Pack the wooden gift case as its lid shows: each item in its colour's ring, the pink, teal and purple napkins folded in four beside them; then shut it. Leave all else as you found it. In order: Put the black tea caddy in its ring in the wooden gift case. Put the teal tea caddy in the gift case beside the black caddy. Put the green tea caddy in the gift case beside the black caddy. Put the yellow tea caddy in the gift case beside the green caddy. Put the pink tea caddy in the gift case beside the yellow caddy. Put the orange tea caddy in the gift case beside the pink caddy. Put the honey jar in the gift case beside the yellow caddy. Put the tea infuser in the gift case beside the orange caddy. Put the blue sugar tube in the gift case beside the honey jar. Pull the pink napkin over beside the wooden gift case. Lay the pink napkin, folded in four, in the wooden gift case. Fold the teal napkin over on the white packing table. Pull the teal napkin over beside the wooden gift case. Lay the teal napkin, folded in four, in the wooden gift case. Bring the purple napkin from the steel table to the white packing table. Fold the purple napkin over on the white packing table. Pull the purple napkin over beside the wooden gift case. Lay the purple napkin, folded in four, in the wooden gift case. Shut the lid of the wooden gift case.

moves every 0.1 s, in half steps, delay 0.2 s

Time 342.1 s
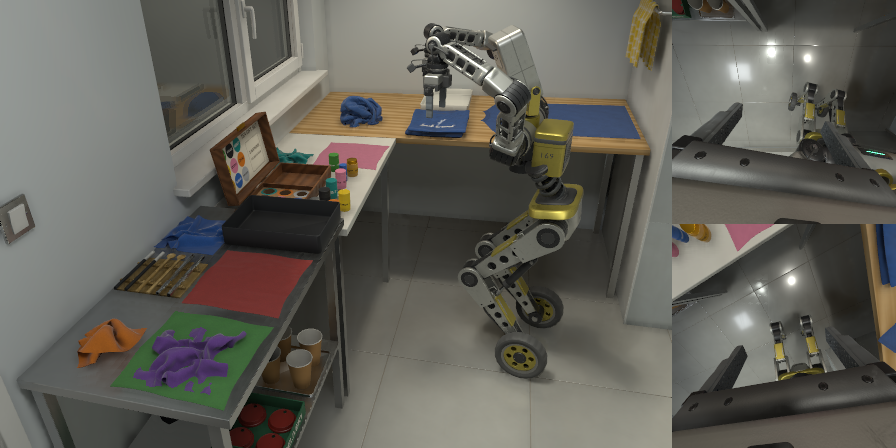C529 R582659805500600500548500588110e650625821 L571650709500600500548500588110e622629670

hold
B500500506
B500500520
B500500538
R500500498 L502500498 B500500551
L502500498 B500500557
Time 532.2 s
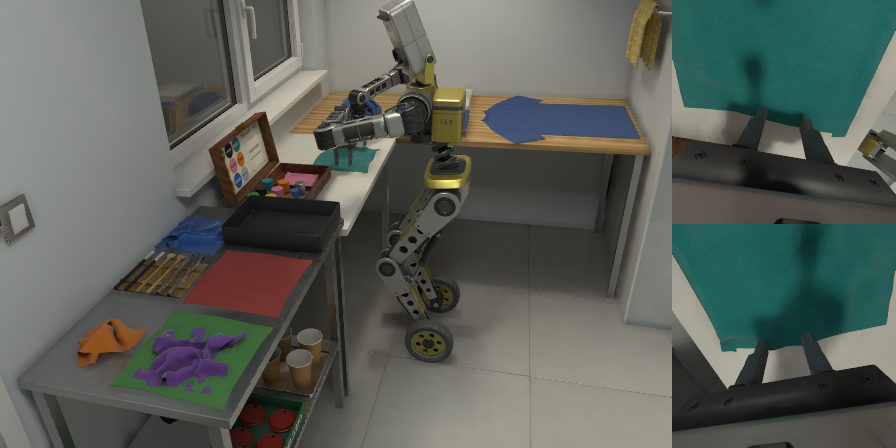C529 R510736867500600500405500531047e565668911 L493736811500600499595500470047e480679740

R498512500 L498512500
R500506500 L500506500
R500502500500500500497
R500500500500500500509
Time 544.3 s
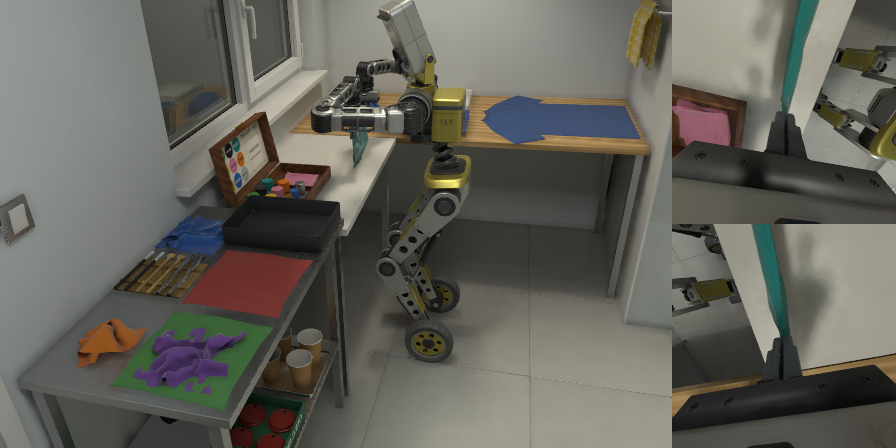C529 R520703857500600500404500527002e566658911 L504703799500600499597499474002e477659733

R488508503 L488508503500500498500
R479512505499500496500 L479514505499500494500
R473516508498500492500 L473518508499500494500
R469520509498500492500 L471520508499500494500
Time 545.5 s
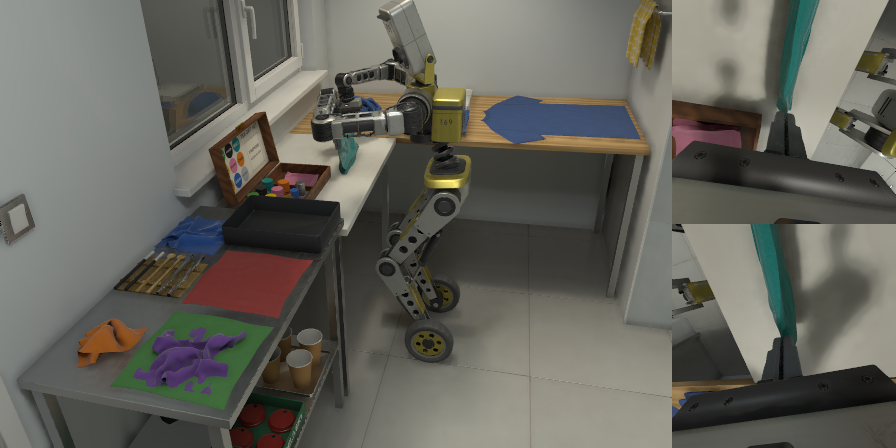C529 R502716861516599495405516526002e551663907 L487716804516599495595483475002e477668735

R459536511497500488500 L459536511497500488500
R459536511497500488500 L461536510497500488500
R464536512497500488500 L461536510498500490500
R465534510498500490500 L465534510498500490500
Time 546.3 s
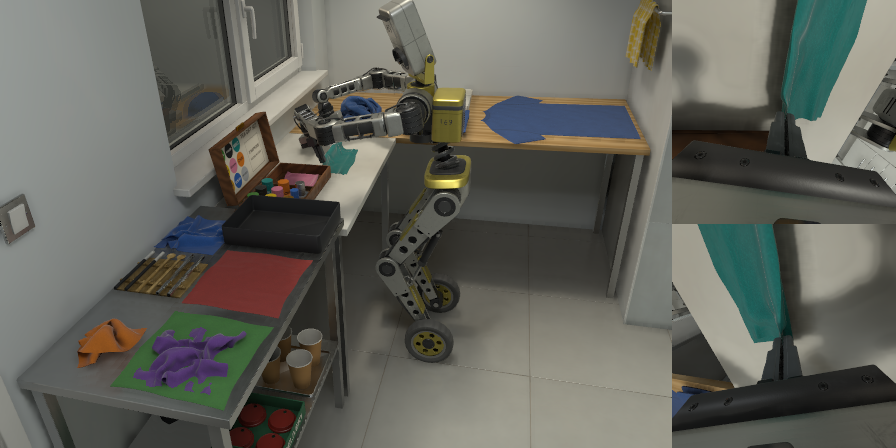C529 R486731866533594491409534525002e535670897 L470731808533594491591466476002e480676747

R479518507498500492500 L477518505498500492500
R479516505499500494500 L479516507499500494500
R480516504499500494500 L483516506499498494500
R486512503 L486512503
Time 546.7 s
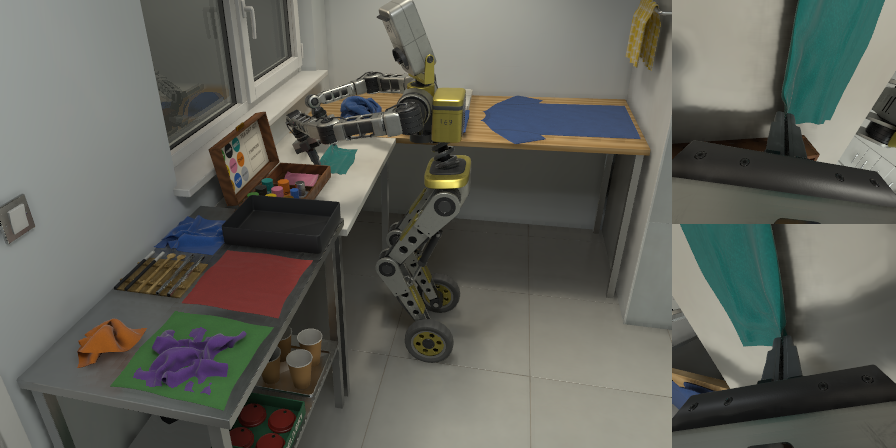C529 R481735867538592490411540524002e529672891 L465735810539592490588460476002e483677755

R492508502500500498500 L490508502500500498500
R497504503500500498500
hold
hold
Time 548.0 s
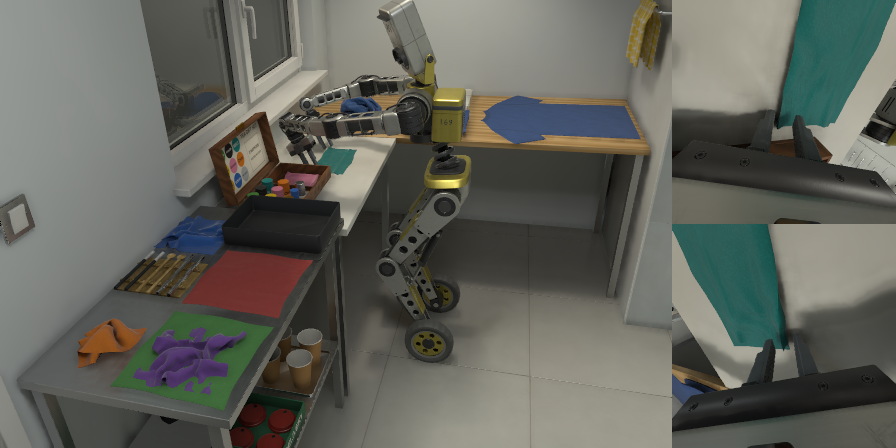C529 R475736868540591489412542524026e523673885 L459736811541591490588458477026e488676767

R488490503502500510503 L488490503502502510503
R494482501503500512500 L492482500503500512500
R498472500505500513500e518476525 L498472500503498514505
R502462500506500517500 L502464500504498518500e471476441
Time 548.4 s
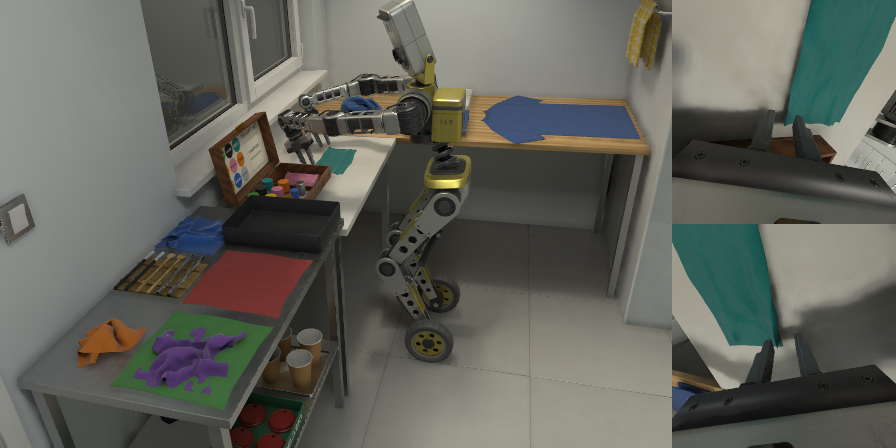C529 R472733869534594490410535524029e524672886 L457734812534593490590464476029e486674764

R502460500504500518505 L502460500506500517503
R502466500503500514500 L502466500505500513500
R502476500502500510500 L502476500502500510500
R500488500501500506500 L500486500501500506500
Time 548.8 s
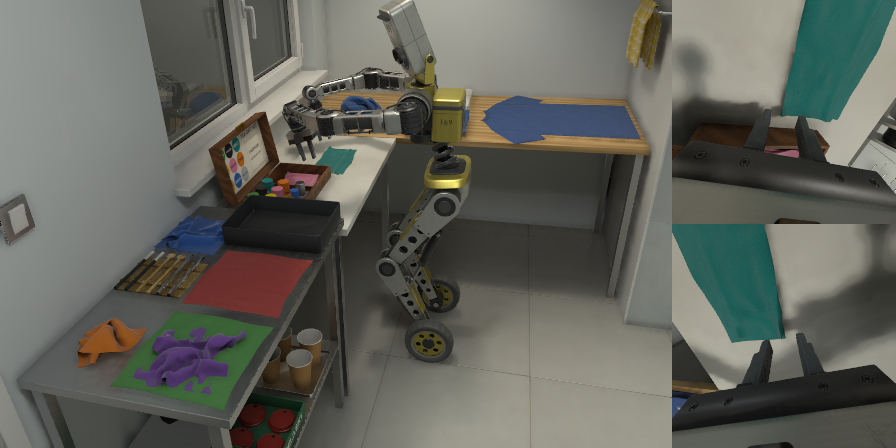C529 R473725869522597494406523525034e530666893 L457726812523597494594477475034e481669753

R500496500
hold
hold
R498500500500498500500 L506500499500498500500
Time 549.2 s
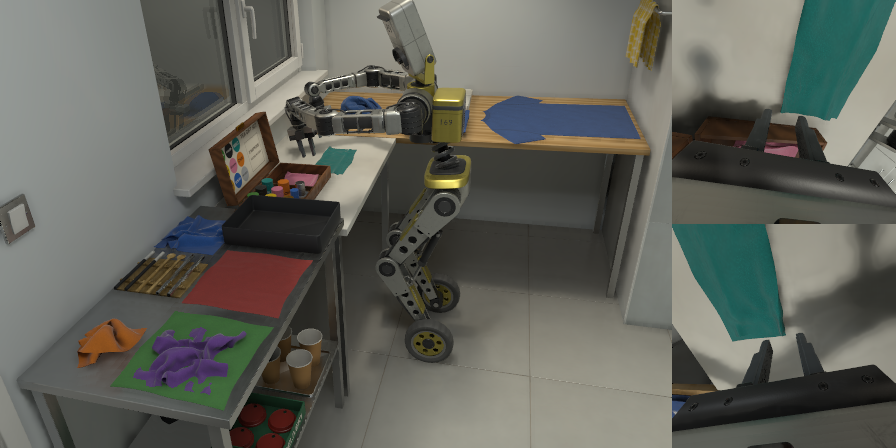C529 R473724869520598495405520525034e531666894 L457724812520598494595479475034e480668751

R496500499500494500500 L510500498502494500503
R495500497498490502500 L516500497502490502500
R493498497497486505503 L524498497502484502500
R489498498497480505500 L532498497505478503500
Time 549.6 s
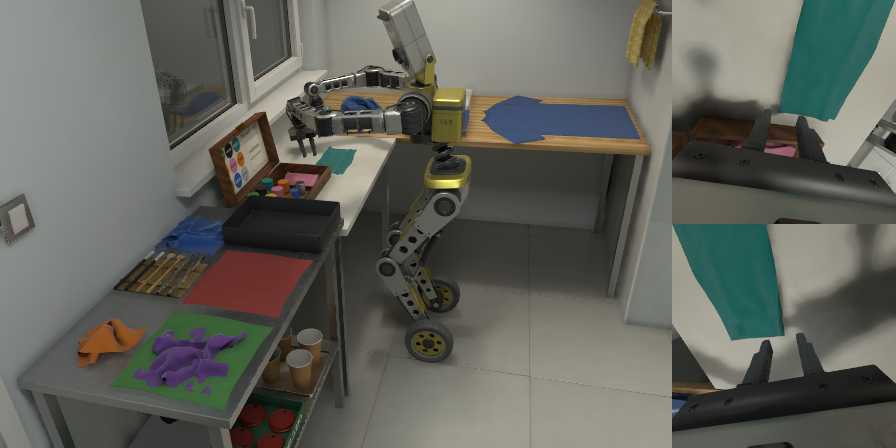C529 R472723869519598495404520521034e530666893 L459724811520598496596480479037e479669748

R487498495497476505500 L536498496505476503500
R486498491497474505500 L540498497505472505500
R485498489495472505500 L545496500505470505500
R485498487495468505500 L547496502505468505500
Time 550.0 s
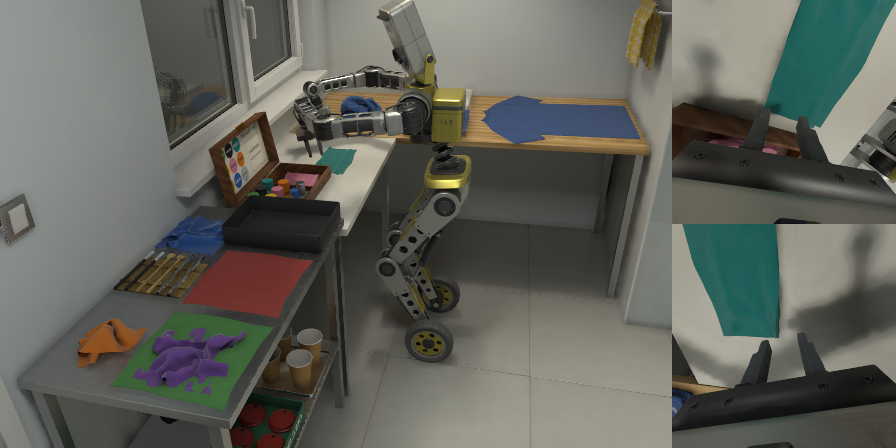C529 R469723868516599495401517504037e529666892 L467723811516599503599484497037e478670740

R484498485495468507503 L547498502505466505503e498498472
R486498483493468506500 L546498504505466505500e498494482
R488498480493466506500 L545496509503464505500
R487498478495466503500 L541498511501466506500
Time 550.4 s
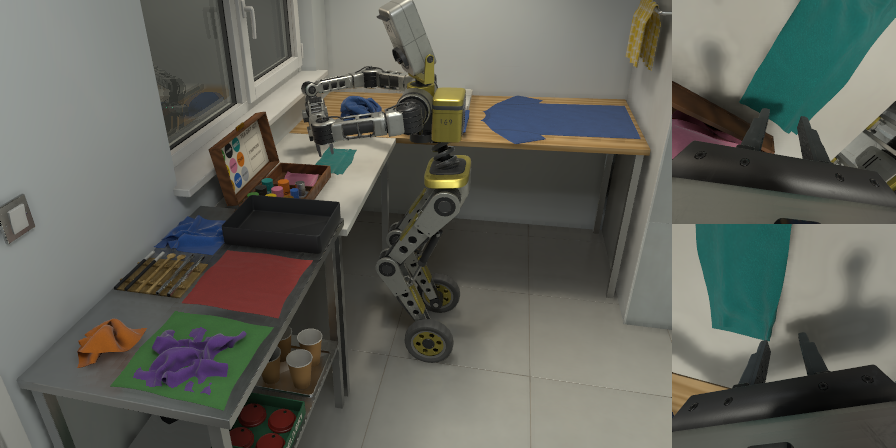C529 R466722864513599495403512479040e527666890 L478723812510599510597488521040e478670734

R489498478495468503500 L537498512501468506500
R491498477495470503500e487494488 L534498513503468505500
R491498477495472503503 L530498516501470506503
R493500477497474503500 L524500517501472504500
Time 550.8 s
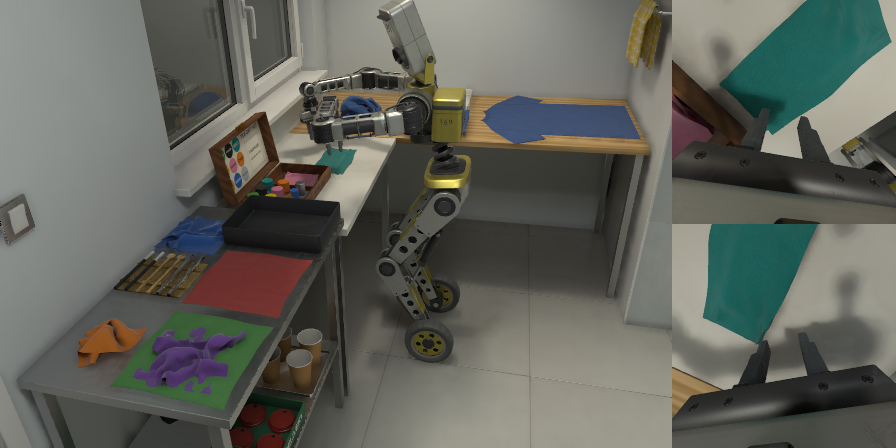C529 R464722859512599493411508455040e525666888 L486722814502599514589492545040e478670735

R495502477496474501500 L522502518501472504500
R496502472496472501500 L520502518501472504500
R498502472496470501500 L517502521499470504500
R502504471496470501500 L515504523498470502500
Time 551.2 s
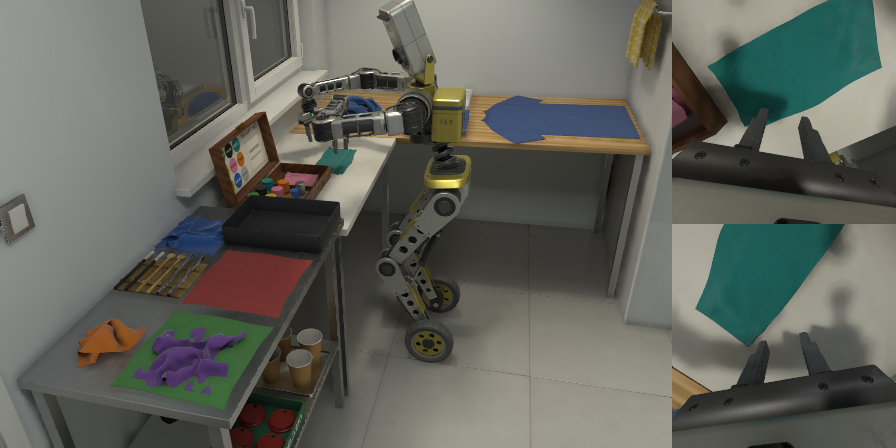C529 R462722854513599493423505437043e522666885 L491722818496599514577495563043e478670740

R504506471496470501503 L513506524498470502503
R506506470496468501500 L509508523501468504500
R508506470496470501500 L507508523501470504500
R512508471496472499500 L503508522498472502500e510498535
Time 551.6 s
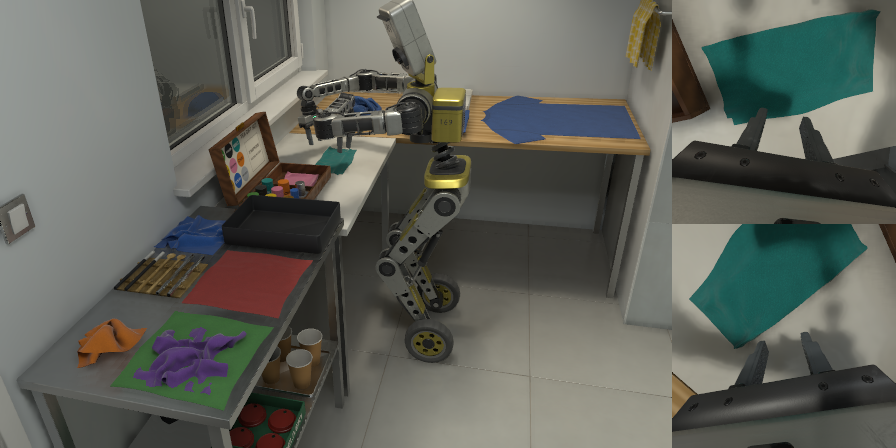C529 R463723847514599493440503420046e521667883 L494724824490599511560497580046e480670748

R512510473496472499500 L500508520498472502500e509496531
R513510477498474500500 L498508519499474504500
R514510481498478500503 L497510515498478502503
R513510485498480498500 L495510513500480502500
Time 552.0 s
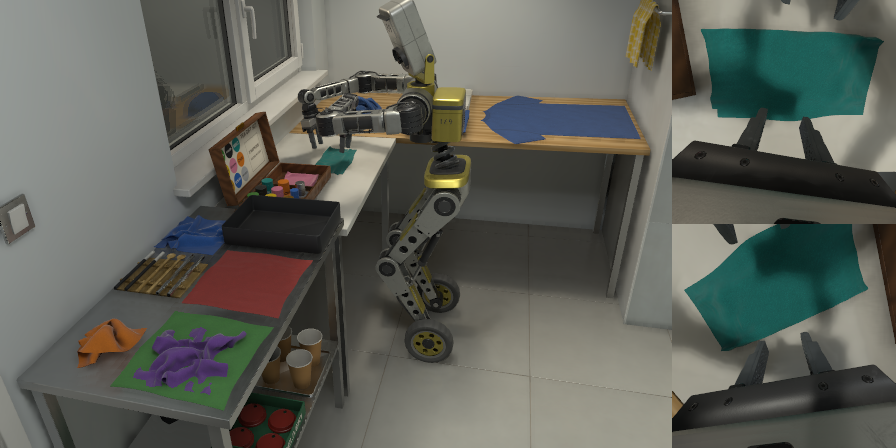C529 R466725841515599494458501409046e520668881 L494725828486599508542499591046e481670755

R514512487498482498500 L494512511500484502500
R512512489500488500500 L493512508498488500500
R509514494500492500500e503498503 L493514506500492500500
R507520494 L493520504500494500500
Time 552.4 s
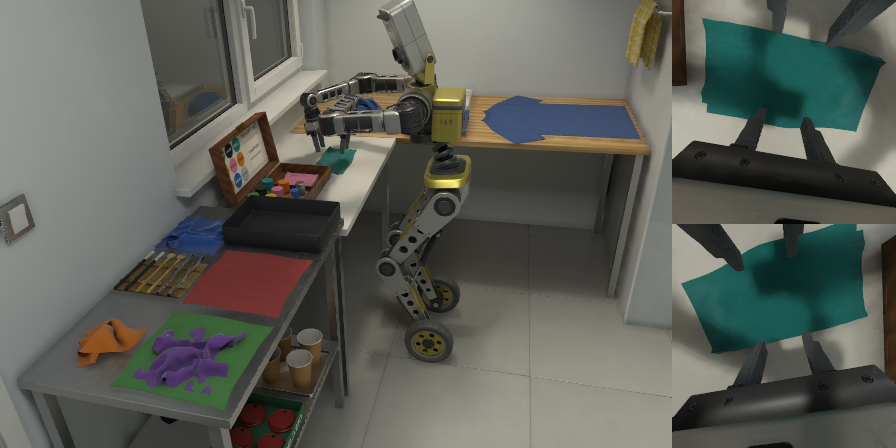C529 R469728838516599495471500404049e520670881 L493728831484599505530500596049e483672758

R505524497500498500500 L493526504
R507532496500498500500 L495530503500498500500
R506534499500498500500 L496534501
R504530499 L496530501
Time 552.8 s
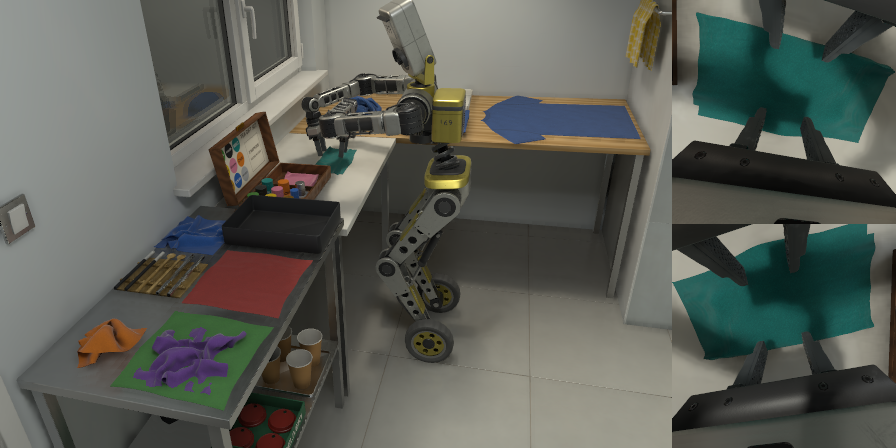C529 R471733837517598495473500404049e520672881 L492733831484599504526500596049e484675759

R504520499 L496522501
R502512500 L498512502
R500504500
hold
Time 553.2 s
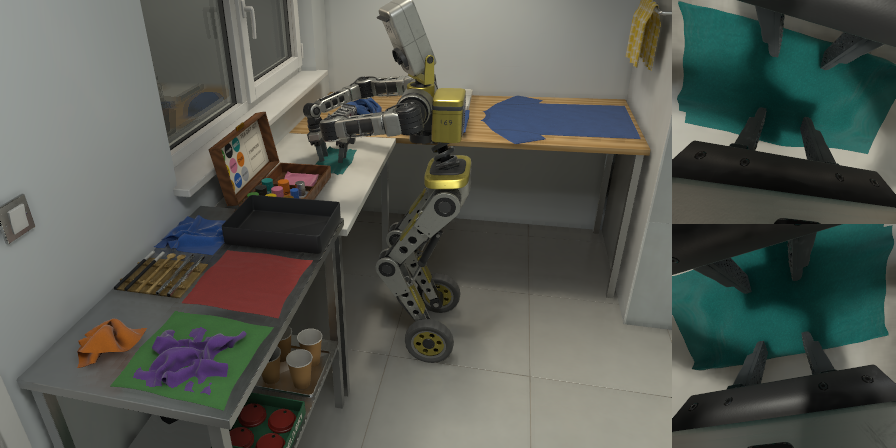C529 R471738837517598496474500404049e520674881 L491738832484599504526500596049e484678759

hold
R500500500
R500502500 L500502500
R500504500 L498506500
R500506500 L498508500
L500506500
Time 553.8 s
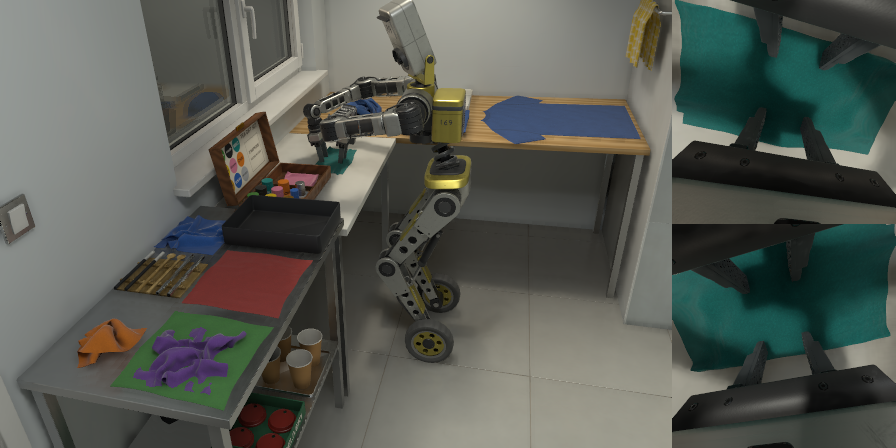C529 R471739837517598496474500404049e520674881 L491739832484599504526500596049e484678759

R500502500 L500506498
R502504500
L500508500
R502506500500500500490 L500508500500500500490
R500508500500500500490 L500506498500500500490
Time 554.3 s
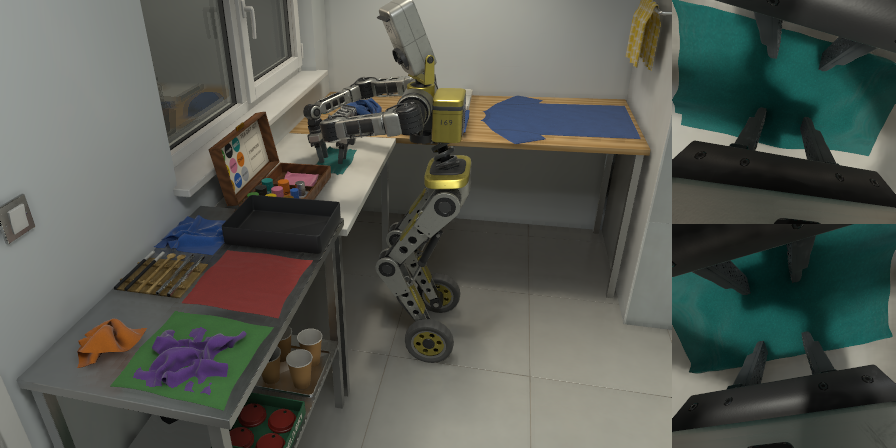C529 R471739837516599496474500404049e520675881 L491739832484599505526500596049e484678759

R500508500500500498490 L500506498500498500490
hold
hold
L500508500
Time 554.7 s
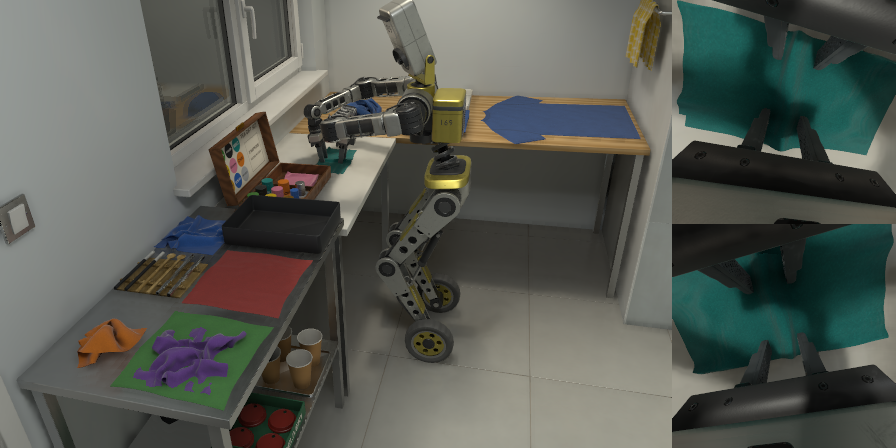C529 R471739837517599496474500404037e520675881 L491739832483598505526500597038e484678759

R502506502500500500490 L500506500500500500490
R502506502500500500490 L500506500500500500490
R500508502500500498497 L500506500500500498497
hold
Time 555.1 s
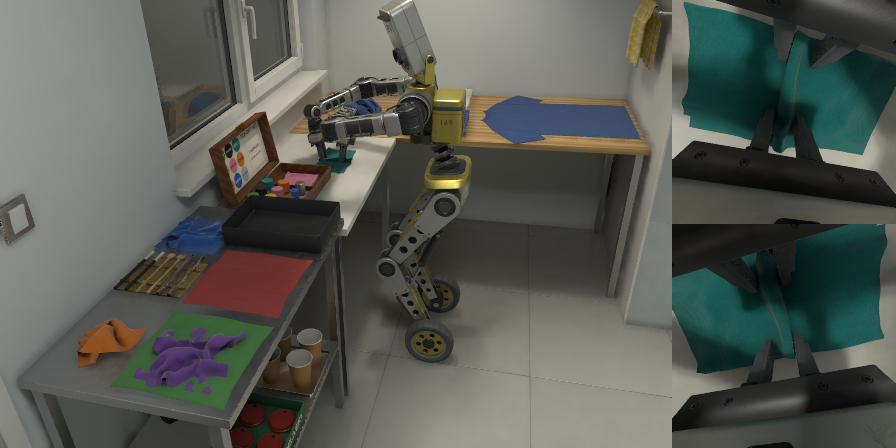C529 R471739837516599496474500404027e521675881 L491739832483598505526500597028e484678759

hold
R502508500500500500500
R500508500500500500490 L500506500500500500490
R500508502500500500490 L502506500500500500490
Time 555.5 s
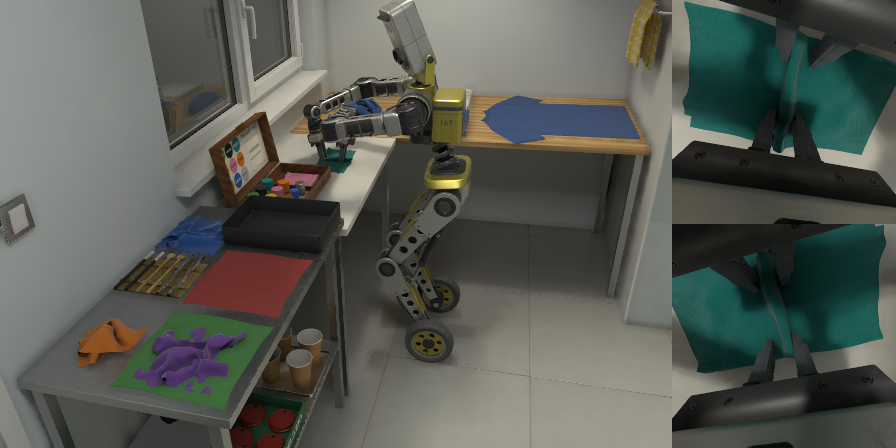C529 R471739837516599495474500404024e520675881 L491739832484599505526500597025e484678759

R500506502500500500497 L502506498498500500497
L500508498
R500508500
L500506500
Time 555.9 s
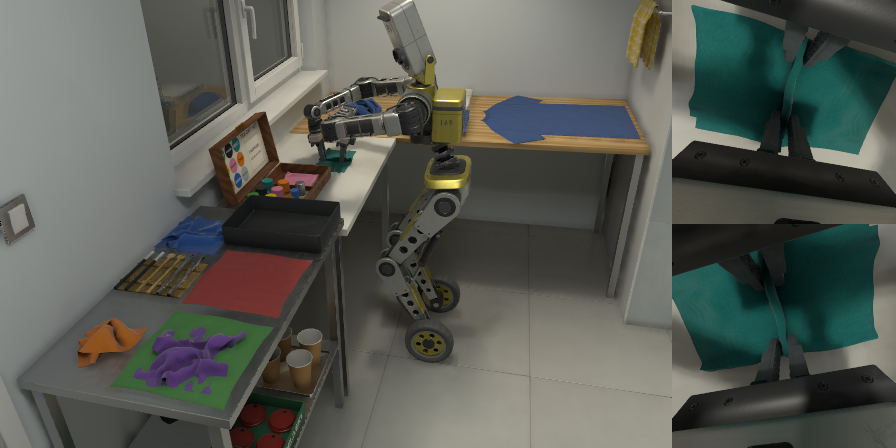C529 R471739837516599495474500404012e521675881 L491739832483598504526500597012e484678759

R502508502500500498494 L500506500500500500494
R502508502500500498494 L500508500500500500494
R500508502
hold
L500506498
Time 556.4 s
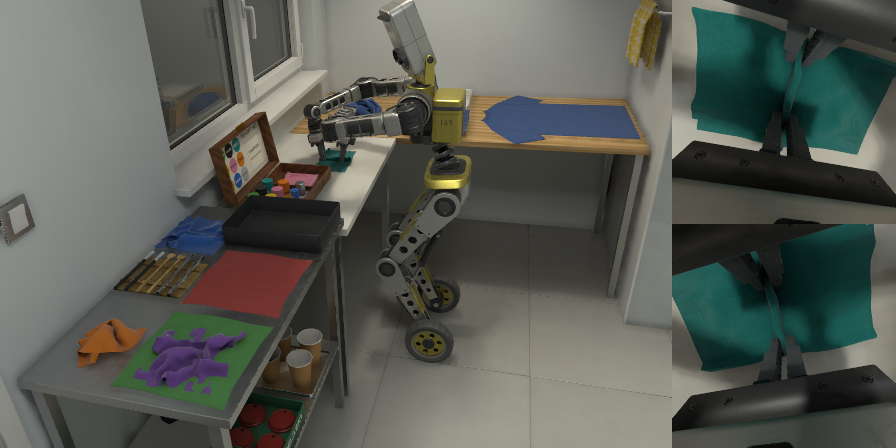C529 R471739837517599495474500404008e520675881 L491739832483598505526500597009e484678759

L500508498
hold
hold
hold
hold
hold
hold
hold
hold
R500506502
hold
R500508502
hold
L500506498
hold
L500508500
hold
L500508498
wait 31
L500506498500502498500
R500506502
L502504500
R501504504 L502502498
R501502504 L502500498
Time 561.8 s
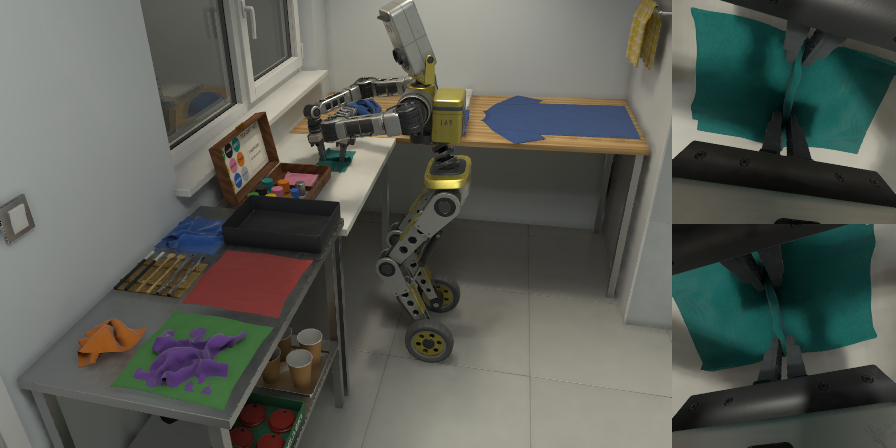C529 R471739837517598495474500403008e520675881 L491739832484599505526500596009e484678759

R498498502 L502498500
R498494502 L502492500
R500488500 L500486500
R500480500 L500480500
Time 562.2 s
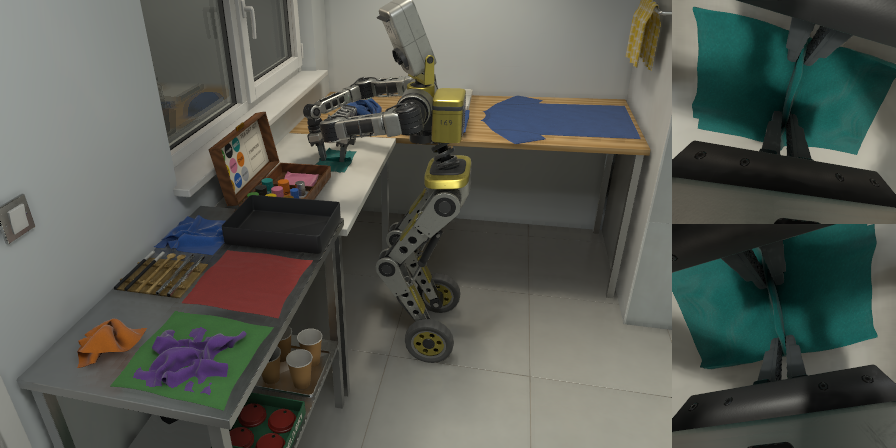C529 R471738837517598495474500403008e520675881 L491738831484599505526500596009e484678759

R498472500 L500474500
R498466500 L500468500
R500464500 L500462500
R500458500 L500458498500502500500
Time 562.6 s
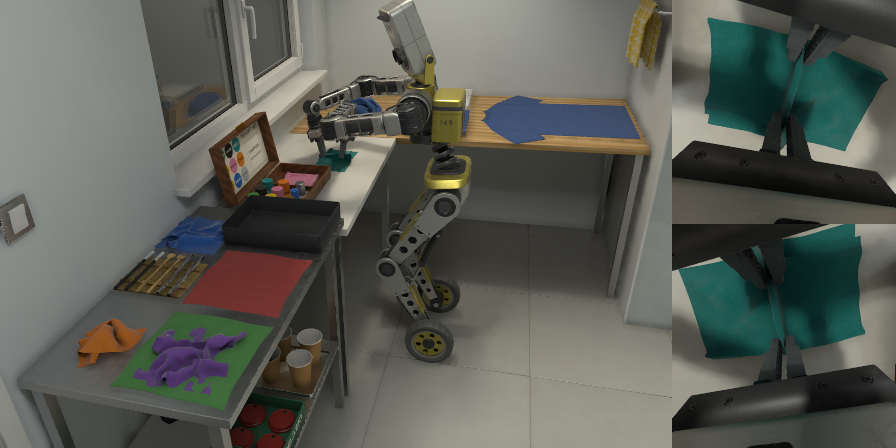C529 R471733837517598495474500404008e520672882 L491733832484599505526500596009e484675759

R500456500 L500456498
R500454500500502500500 L500454498
R500452500e498472502 L500452500e498472502
R500452500 L500454498500502498500e498470502
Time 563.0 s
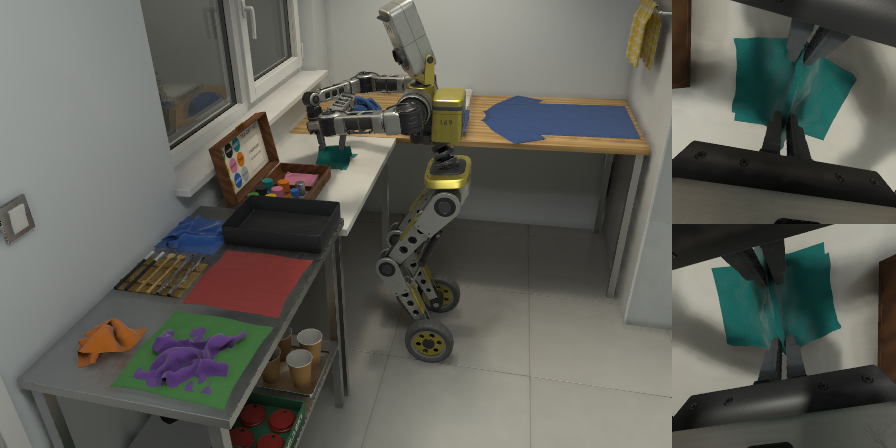C529 R471723837517598495473500404008e520668882 L491723831484599505527500596009e483671758

R500456498502502500500 L500454498
R498458498 L500458498500502500500
R498462498500502500500 L500460498
R500464500 L500466498500502500500
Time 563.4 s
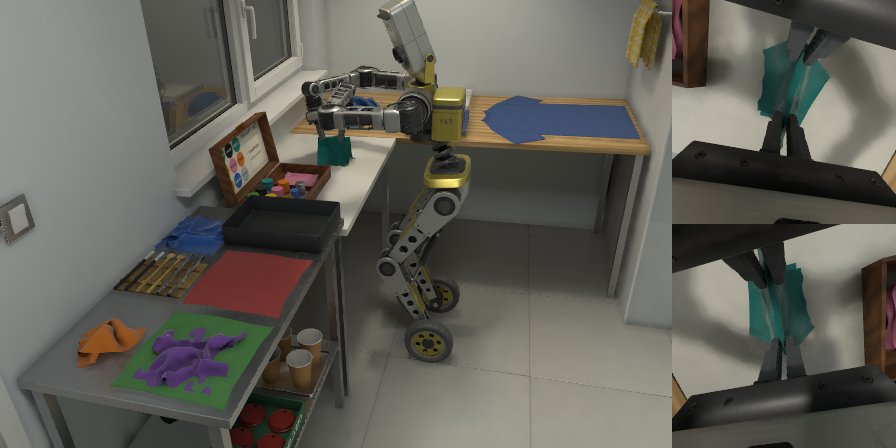C529 R471713837517598496472501404008e520662882 L491712831484599505529500596009e482665758

R500470500500502500500 L500470498
R498474498500504500500 L497474495498504500500
R495476495498506500500 L494476493498508500500
R494478493498510500500 L491476488498510500500
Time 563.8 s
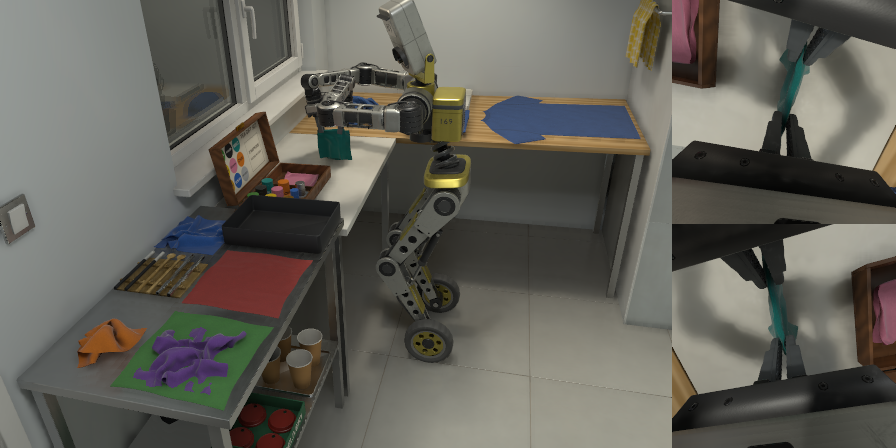C529 R471706837517598495470500405008e520659882 L490706830484599505531500595009e482661758

R492478492498514500500 L488478482498512500500
R487478488498518500500 L485480477498516500500
R486478485496520501500 L481478471496520501500
R486478483497522503500 L479478468495524503500
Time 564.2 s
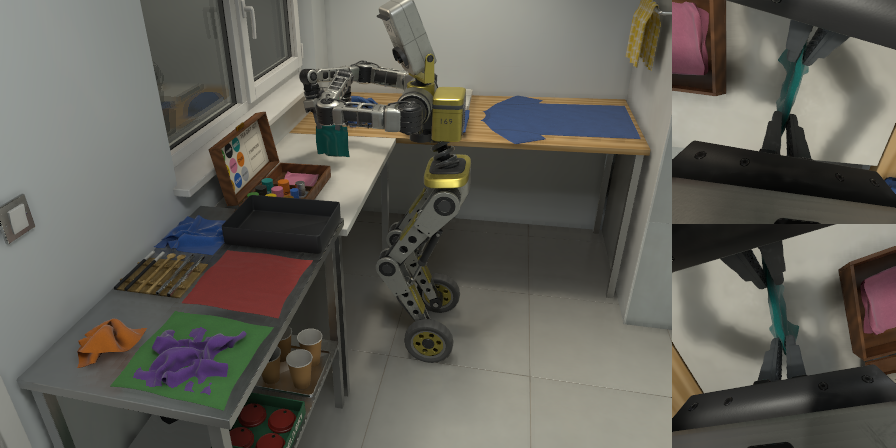C529 R469700835516598492460498408008e519657880 L488701826484599505540502592009e481659754

R484480483495524503500 L474480467495524503500
R481482480495526503500 L472480465494526501500
R479482478495528503500 L469482462495528503500
R481482478495530505500 L467482460495528505500
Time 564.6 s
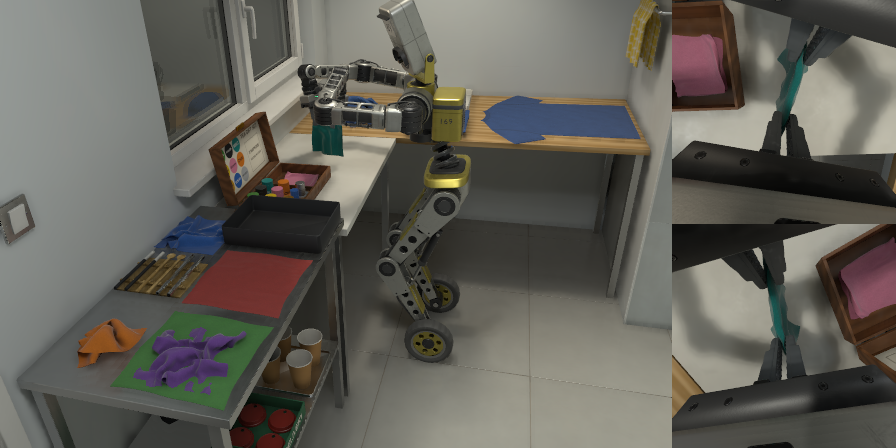C529 R466696831512598485444494417008e518656878 L482696819483598504557506582009e479656747

R481484478497530505500e496488491 L467484460495530503500
R480486476497528505500e498486492 L465486461495530503500e497490458
R480488474495528505500 L465488461495528505500e498486451
R480490476495528505500 L465490463497528505500e498494453
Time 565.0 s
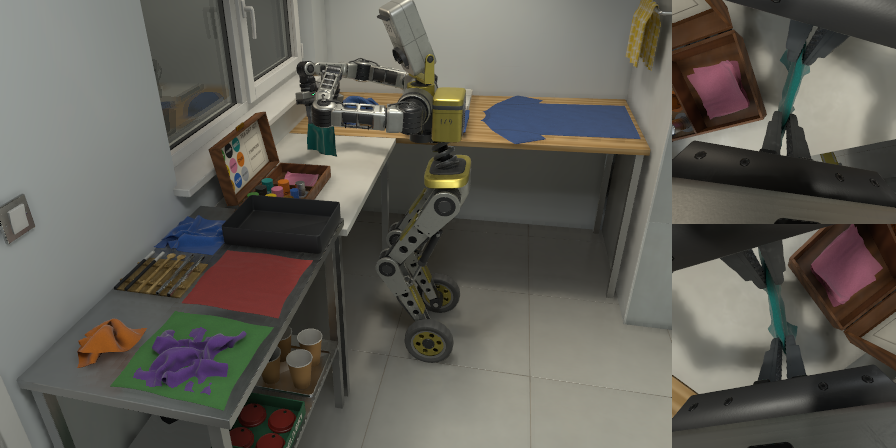C529 R461692825504598480427490432008e517653876 L475692810481598505574511567009e478655737

R480492476497528505500 L464492465497528505500
R480494476497528507500 L464494465495526505500
R480498476497526507500 L466498466495524505500
R478500476497524505500 L465500469497524505500
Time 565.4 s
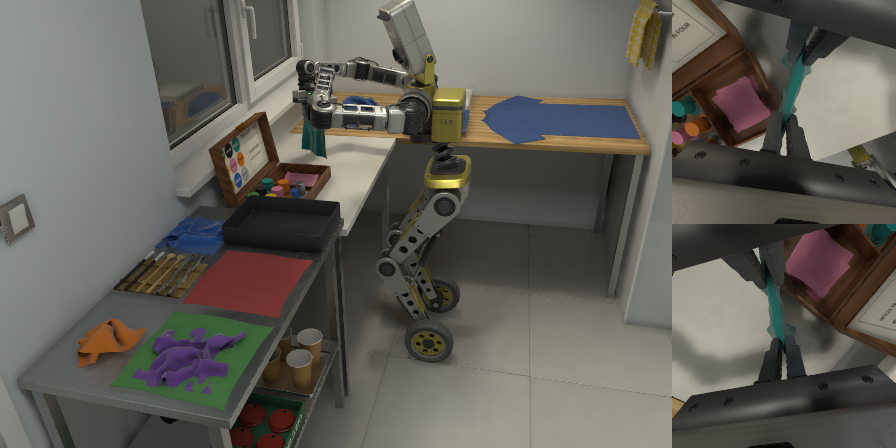C529 R457690820496597477415485450007e516652874 L467690802478597507586516549009e478654728

R476502476497522505500 L462502467499524506500
R474504473497524507500 L458502466499524506500
R471504471498526509500 L454504465497526507500
R469506470498528509500 L449506464497526507500
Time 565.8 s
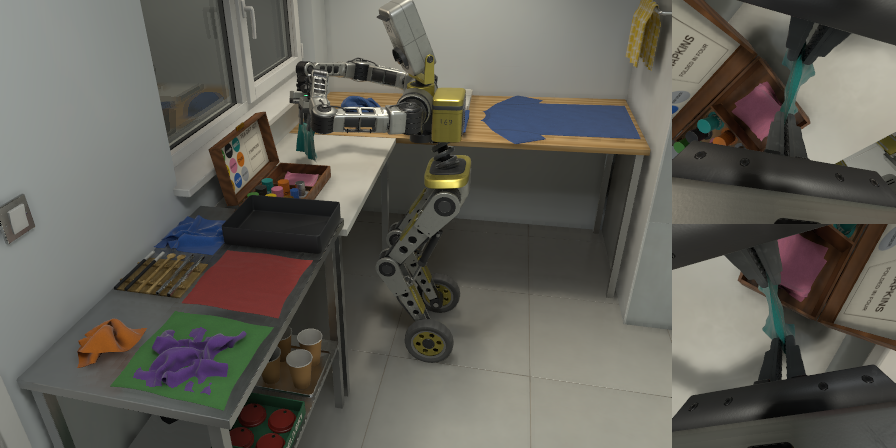C529 R452691814487596477408480467007e514653871 L458691795476597510593520532003e478656720

R468506468499528506500 L447508464498526509500
R466508466499526506500 L447508464498528509500
R464508467500526508500 L445508465500528508500
R467508468500528510500 L445506465500526508495
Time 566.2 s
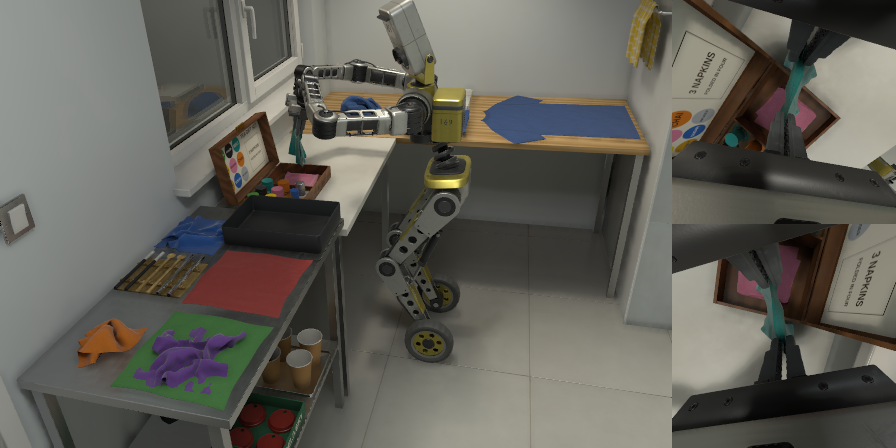C529 R445692807477595480404474487007e511652864 L447692787473595513596526512003e480658712

R467506468500526510500e490494463 L448508466500526508500
R467506468500524508495e488492455 L450508470502526508500
R469508470499522506500e491498457 L451508472502524508500
R472508473501520506500e493498457 L456506475499520506500
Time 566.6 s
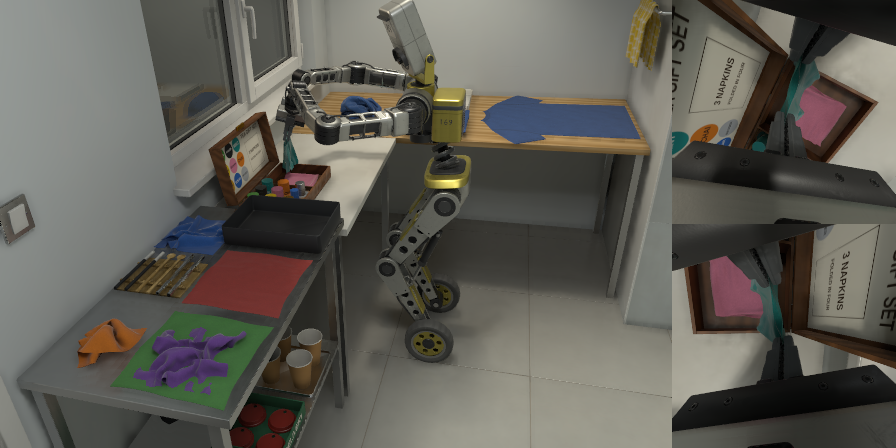C529 R437694800468593485405468507002e509652855 L435694779471594520595531493003e482660705

R475508477501520506500 L463506479499518506500
R477504480501516506500 L468506482501516506500
R482504483501512504500 L472506484501512504500
R487504488501508504500 L481504490500508502500
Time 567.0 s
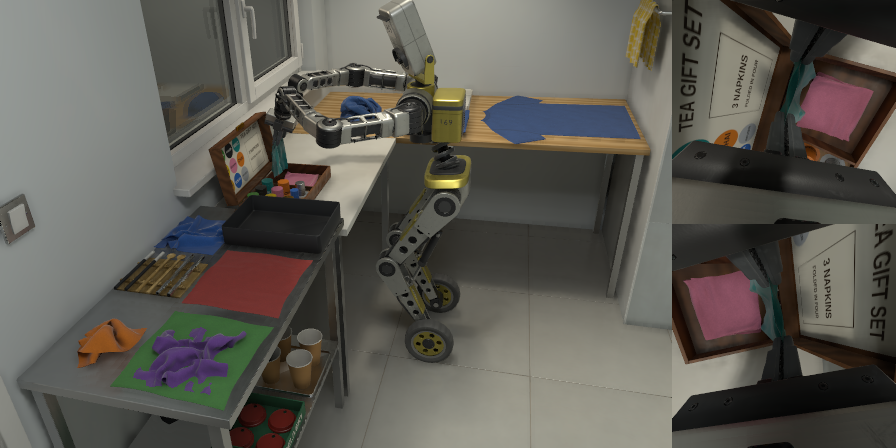C529 R431695794462592491409464520002e507652846 L426695774470592524591536479003e483662703

R492502493500506502500 L489502494500506502500
R497500497
hold
R500500500
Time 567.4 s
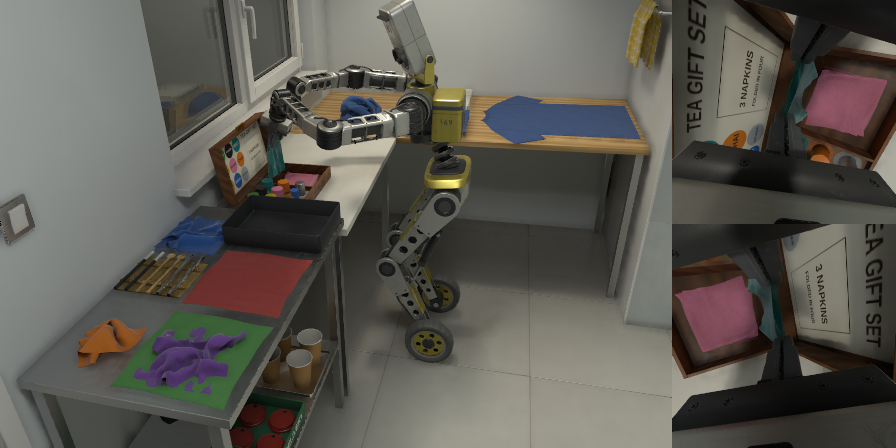C529 R429696792460592493410463524002e507652842 L423696773470592526590537475003e483662703

hold
hold
hold
hold
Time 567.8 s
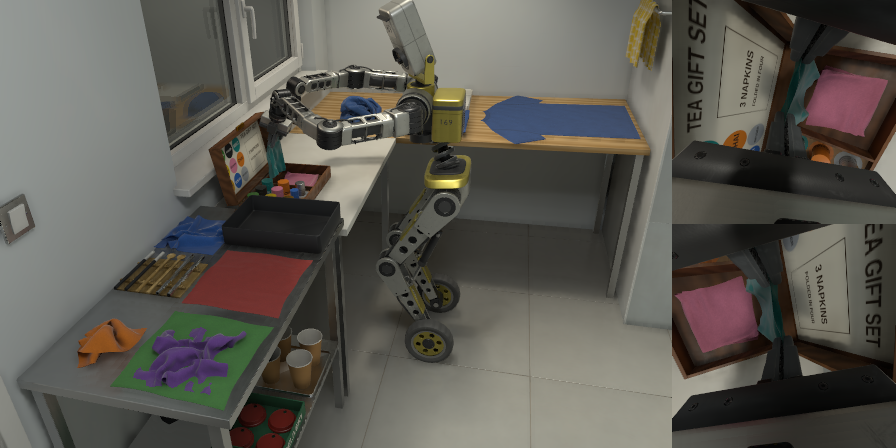C529 R429696792460592493410463524002e507652842 L423696773469592526590537475003e483662703

hold
hold
hold
hold
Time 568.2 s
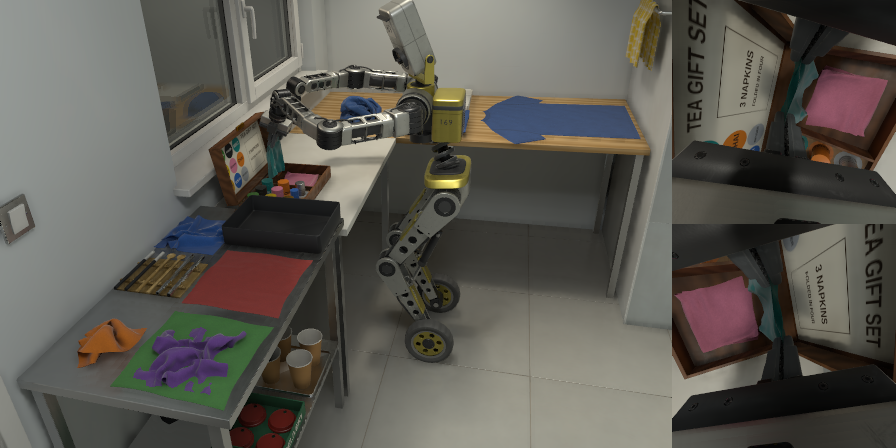C529 R429696792460592493410463524002e507652842 L423696773470592526590537475003e483662703

hold
hold
hold
hold
